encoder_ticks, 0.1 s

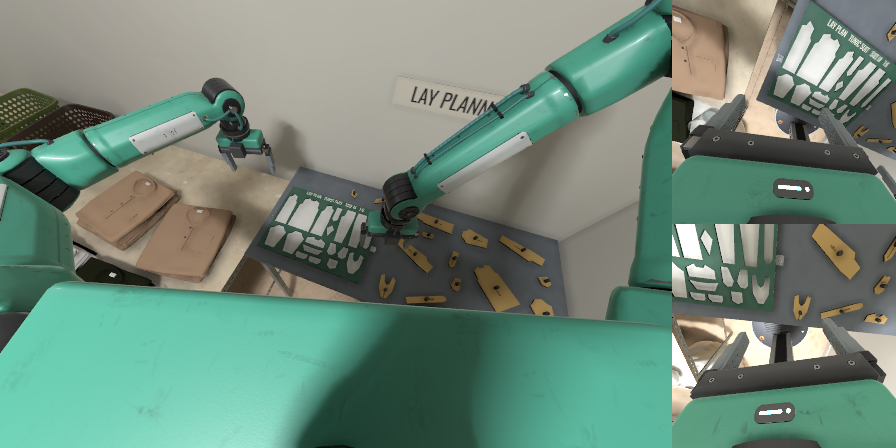R joints 115 16 -142 126 85 -40 101, 411 -106 252, 0 0 -100, 0 -100 0, 110. L joints 73 50 -77 98 -101 91 -134, 607 296 315, 0 0 -100, 0 -100 0, 110. Torso joints 889. Base. Camera 127 9 814, 51 3 -86, 7 -100 0
3352,2226,427,3478,3014,1589,3198,110,2879,2621,1170,3161,901,3082,525,110,889,0,0,2048

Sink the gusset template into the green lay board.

3352,2229,425,3481,3009,1591,3199,110,2880,2620,1169,3163,901,3084,529,110,889,20,42,2066
